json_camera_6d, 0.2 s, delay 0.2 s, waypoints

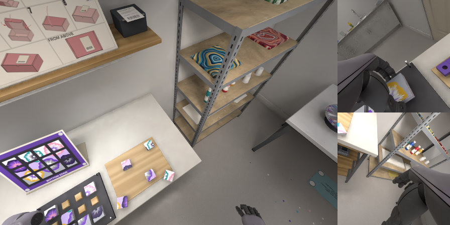R 323 483 611, 16 55 82, 3 -83 56, 96, tips 15 -12 123, 26 105 124, 5 106 125, -16 106 122, -40 102 103. L -551 626 671, 0 53 85, -54 -71 44, 50, tips 15 -13 124, 23 -78 125, 5 -78 125, -12 -43 56, -28 -40 51. Base. Camera 956, 0 -53 -85
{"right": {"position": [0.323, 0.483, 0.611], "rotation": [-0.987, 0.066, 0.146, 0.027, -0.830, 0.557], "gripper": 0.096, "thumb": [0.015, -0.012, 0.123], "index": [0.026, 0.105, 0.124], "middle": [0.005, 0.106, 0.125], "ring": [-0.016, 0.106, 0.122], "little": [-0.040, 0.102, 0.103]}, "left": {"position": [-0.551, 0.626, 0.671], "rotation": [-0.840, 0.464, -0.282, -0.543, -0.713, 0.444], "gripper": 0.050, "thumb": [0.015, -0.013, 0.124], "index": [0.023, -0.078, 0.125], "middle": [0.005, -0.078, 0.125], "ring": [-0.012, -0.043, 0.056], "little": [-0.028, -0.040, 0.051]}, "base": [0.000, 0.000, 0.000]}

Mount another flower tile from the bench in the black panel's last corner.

{"right": {"position": [0.323, 0.483, 0.611], "rotation": [-0.988, 0.060, 0.140, 0.029, -0.830, 0.558], "gripper": 0.096, "thumb": [0.015, -0.012, 0.123], "index": [0.026, 0.105, 0.124], "middle": [0.005, 0.106, 0.125], "ring": [-0.016, 0.106, 0.122], "little": [-0.040, 0.102, 0.103]}, "left": {"position": [-0.551, 0.631, 0.680], "rotation": [-0.839, 0.467, -0.278, -0.544, -0.713, 0.442], "gripper": 0.035, "thumb": [0.015, -0.029, 0.122], "index": [0.022, -0.070, 0.124], "middle": [0.005, -0.070, 0.124], "ring": [-0.012, -0.043, 0.056], "little": [-0.027, -0.040, 0.051]}, "base": [0.000, 0.000, 0.000]}
